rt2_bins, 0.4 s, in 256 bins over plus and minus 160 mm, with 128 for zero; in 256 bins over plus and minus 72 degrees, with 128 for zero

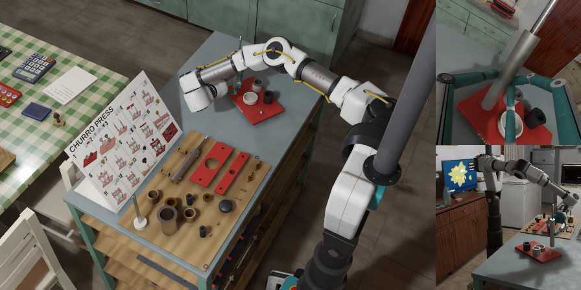R 619 -503 130, -7 -95 -29, -100 7 0, 16, tips 0 -24 199, 4 8 196, -5 8 196. Base. Camera -22 767 1461, 31 -54 -78, -87 -50 0

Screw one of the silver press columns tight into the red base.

0 127 120 121 125 128 128 253 128 128 128 128 128 128 128 128 128 128 128 128
